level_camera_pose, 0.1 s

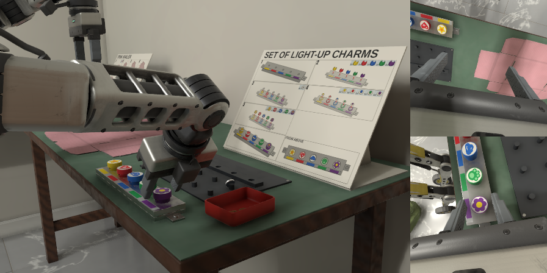R -82 228 626, -36 76 54, 84 0 55, 47. L -281 30 938, 0 100 0, -55 0 84, 110. Base. Camera 1051, -1 22 98, 100 3 0
R479557407464576554584500555047 L430508484500600500445500584110 B500500500

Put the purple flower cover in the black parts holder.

R479557407464576554584500555007
